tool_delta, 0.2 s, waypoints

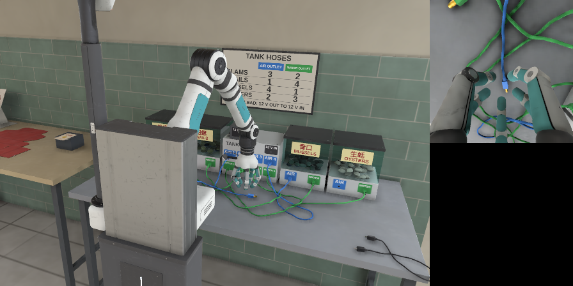R 152 682 1360, 0 100 0, 95 0 30, 43, tips 0 -29 147, 30 -9 147, 18 24 147, -17 25 147, -28 -9 147. Base. Camera 751, 1 34 94, 100 -2 0

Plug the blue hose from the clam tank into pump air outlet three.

R496508535500500519490t500505498i494502498m495494497r504494497l506502498 B500500500
